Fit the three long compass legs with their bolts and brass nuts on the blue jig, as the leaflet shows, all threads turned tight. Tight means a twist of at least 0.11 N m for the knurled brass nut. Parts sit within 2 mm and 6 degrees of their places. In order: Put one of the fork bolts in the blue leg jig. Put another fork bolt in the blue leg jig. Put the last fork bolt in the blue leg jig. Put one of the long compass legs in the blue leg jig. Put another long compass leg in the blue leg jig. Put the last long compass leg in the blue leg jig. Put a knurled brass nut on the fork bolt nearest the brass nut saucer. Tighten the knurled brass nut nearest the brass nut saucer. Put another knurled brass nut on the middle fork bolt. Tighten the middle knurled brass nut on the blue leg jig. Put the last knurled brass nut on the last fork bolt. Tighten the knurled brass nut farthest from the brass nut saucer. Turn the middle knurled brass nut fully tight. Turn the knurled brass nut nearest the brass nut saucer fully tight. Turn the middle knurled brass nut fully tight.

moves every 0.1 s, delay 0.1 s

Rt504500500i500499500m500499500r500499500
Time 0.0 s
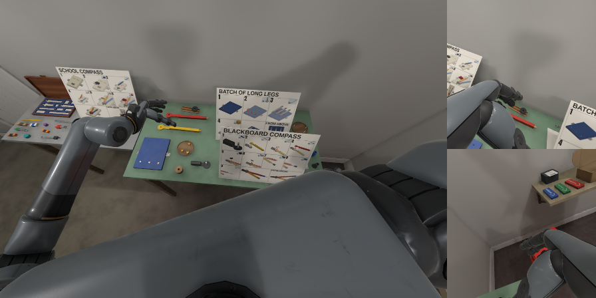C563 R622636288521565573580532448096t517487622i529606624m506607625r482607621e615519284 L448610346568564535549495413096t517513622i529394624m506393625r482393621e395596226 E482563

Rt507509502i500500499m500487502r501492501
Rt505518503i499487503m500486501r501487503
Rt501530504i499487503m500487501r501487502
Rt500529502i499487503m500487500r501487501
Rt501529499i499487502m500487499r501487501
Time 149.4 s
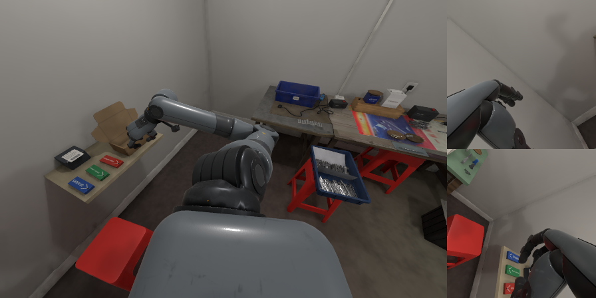C545 R418603362468590530422492438011t518527608i526565609m506544574r487540566e534582343 L379603163456590496587541473096t517513622i529394623m506393625r482393621e493570103 E415545

hold
hold
hold
L500500500
hold
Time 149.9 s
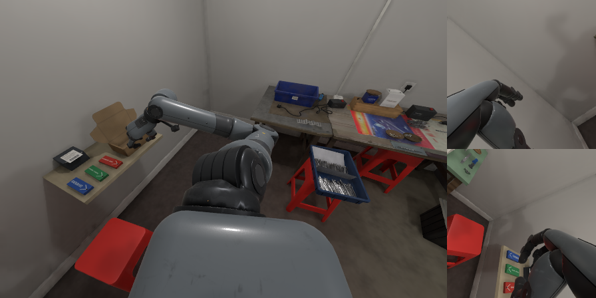C545 R418603362468590530422492438011t518527608i526565609m506544574r487540566e533582343 L379603163456590496587541474096t517513622i529394623m506393625r482393621e492570103 E415545

hold
E502500
E514501
E534501
E560501
E587501
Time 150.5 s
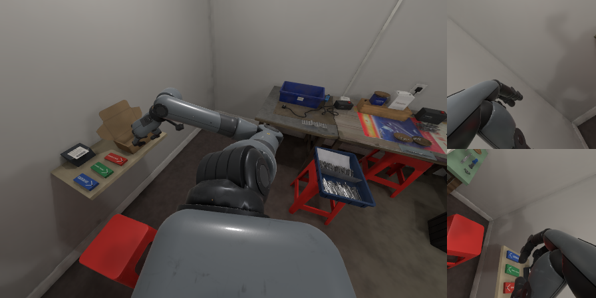C545 R429603369470590532417492445011t518527608i526565609m506544574r487540566e542582340 L374603173456590499585541467096t517513622i529394623m506393625r482393621e482570104 E420545

E612501
E634502
E652502
E666502
E674502
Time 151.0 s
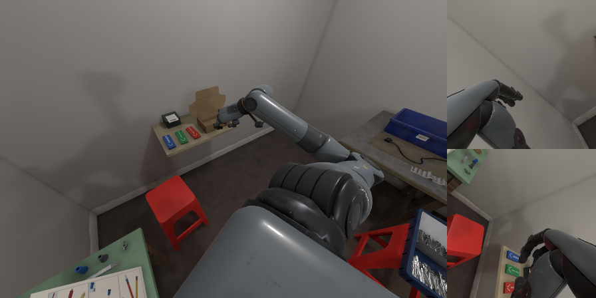C546 R531602384496590544401492507011t518527608i526565609m506544574r487540566e603581292 L367603264465590526547541422096t517513622i529394623m506393625r482393621e410570143 E458546

E677503
E675503
E668503
E655502
E638502
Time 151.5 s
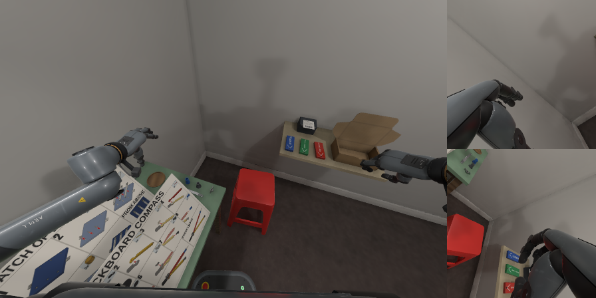C547 R638602310530590532440492580011t518527608i526565609m506544574r487540566e616581195 L440602354497590544472541413096t517513622i529394623m506393625r482393621e377570242 E506547

E616501
E592501
E564501
E537501
hold
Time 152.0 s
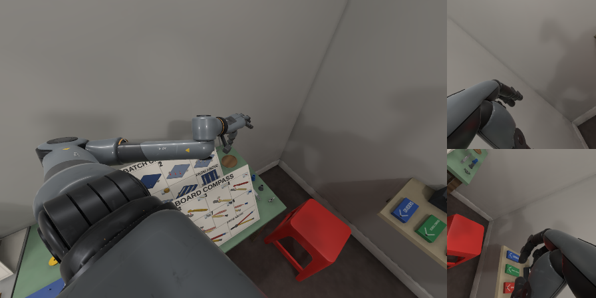C547 R660602217543590508497492600011t518527608i526565609m506544574r487540566e575581136 L523602367523590538427541446096t517513622i529394623m506393625r482393621e407570311 E542547

hold
hold
hold
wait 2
Lt507494502i500499500m500508501r500505500
Lt506488502i500504501m500514501r501513503
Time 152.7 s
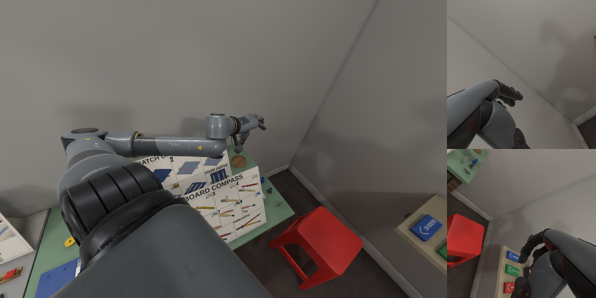C547 R659602207544590506503492600011t518527608i526565609m506544574r487540566e570581131 L531602366525590536424541450096t518512622i529394623m506395625r482394621e412570317 E545547

Lt503475504i500503501m500513501r501513502
Lt499470502m500513500r501513502
Lt500467498i500497499m500513499r501513501
Lt502467494m500513498r501513500
Lt504469491m500513498r501513499
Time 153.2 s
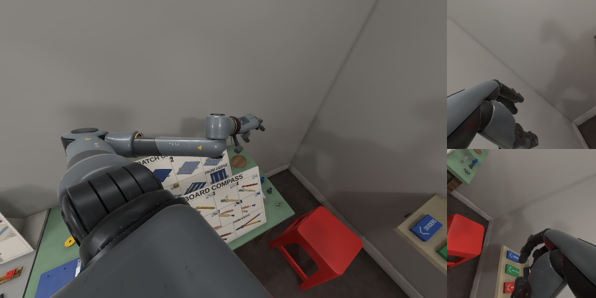C547 R659602207544590506503492600011t518527608i526565609m506544574r487540566e570581131 L531602366525590536424541450044t522468624i529399625m506418625r484416624e412570317 E545547

Lt504471487m500512497r501513499
Lt504474485m500512497r501513498
Lt504476483m500512496r501513497
Lt503481483m500511495r501512497
Lt502489489m500511495r501512496
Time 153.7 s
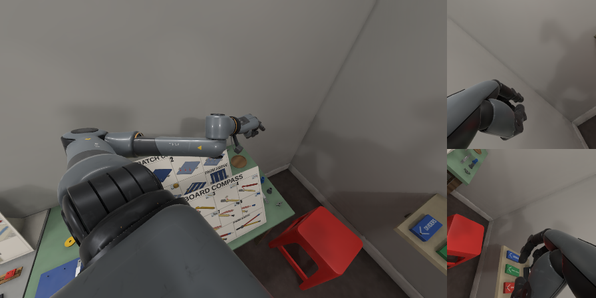C547 R659602207544590506503492600011t518527608i526565609m506544574r487540566e570581131 L531602366525590536424541450000t528431604i529398625m506435620r486435621e412570317 E545547

Lm500509495r501510496
Lt505497499i501493497m500501500r500505497
Lt516492497i502478489m500480511r499489504
Lt524486492i504467479m500436508r496459507
Lt522481484i504466474m500421493r494432495
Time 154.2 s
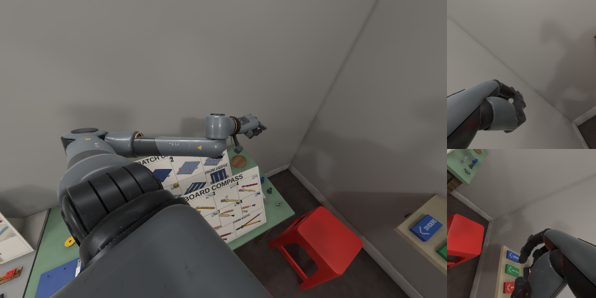C547 R659602207544590506503492600011t518527608i526565609m506544574r487540566e570581131 L531602366525590536424541450000t541420597i530387620m506431624r486438620e412570317 E545547

Lt513480479m500432477r493430478
Li501489489m500467480
Lt500494494i500497496m500488490
Lt499501501i500499500m500502502r499494494
Lt498509510i499509508m500548520r502523514
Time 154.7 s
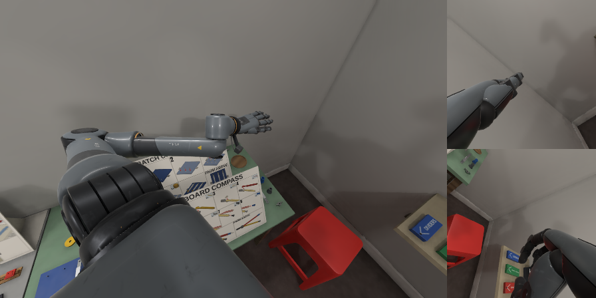C547 R659602207544590506503492600011t518527608i526565609m506544574r487540566e570581131 L531602366525590536424541450026t560398576i533361602m506351606r479360601e412570317 E545547

Lt490515515i498516513m500596501r507576514
Lt479518515i497524516m500595459r508599476
Lt478512509i498515510m500556443r505572442
Lt485510503i499507504m500514459
Lt493510499i500504502
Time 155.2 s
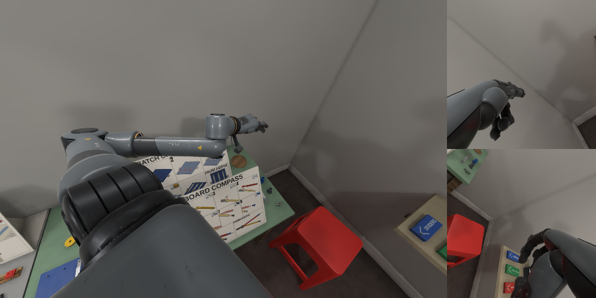C547 R659602207544590506503492600011t518527608i526565609m506544574r487540566e570581131 L531602366525590536424541450000t541413596i530383618m506460575r487463572e412570317 E545547

Lt497508498m500500494
L500499501500499500500t498508495i499506502r500499498
L502496507498495499500
L504492514496490498500t499504499i500502501m500500499
L505492522493484497500t499503499
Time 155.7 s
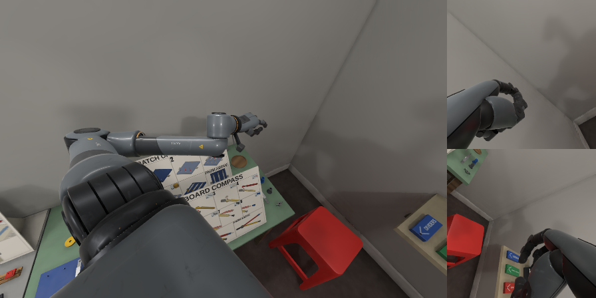C547 R659602207544590506503492600011t518527608i526565609m506544574r487540566e570581131 L532600369523591535429541443000t536421595i530390620m506460565r487462559e415571319 E545547

L504495528492479496500
L501504531491476497500
L497514530490475497500
L493524528490474497500e524520508
L489531525491474497500
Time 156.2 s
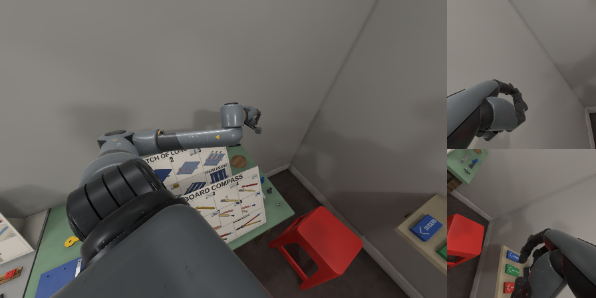C547 R659602207544590506503492600011t518527608i526565609m506544574r487540566e570581131 L531605384515595527463531412000t535423594i530390621m506460565r487462559e427580326 E545547

L485535523492474498500
L483539521491474498500
L482543519491474499500
L482546517491474501500e522519499
L484549516492474503500e527517501
